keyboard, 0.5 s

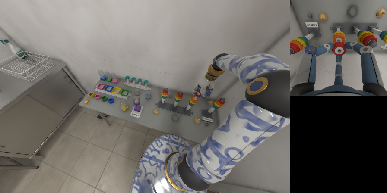R 371 527 414, 0 100 0, -67 0 74, 33, tips 0 -23 146, 22 13 147, -21 12 147. Base. Camera 1592, 0 80 59, 100 0 0

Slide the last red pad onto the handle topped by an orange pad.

> d1 f9 x15
